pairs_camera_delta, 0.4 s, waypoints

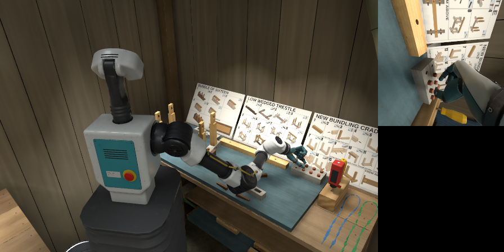R 574 190 1403, 68 73 -1, 48 -44 76, 14, tips 15 26 124, 15 67 125, 7 43 75, -10 40 66, -22 39 60. Base. Camera 960, -7 -88 -47

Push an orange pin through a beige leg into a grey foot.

position x=+1 y=+22 z=+12 rotation rx=-0.4 ry=-0.1 rz=+0.2 thumb thumb_x=+0 thumb_y=+0 thumb_z=+0 index index_x=+0 index_y=+1 index_z=+0 middle middle_x=+0 middle_y=+0 middle_z=+0 ring ring_x=+0 ring_y=+0 ring_z=+0 little little_x=+0 little_y=+0 little_z=+0 | base forward=+0 left=+0 turn_left=+0.0
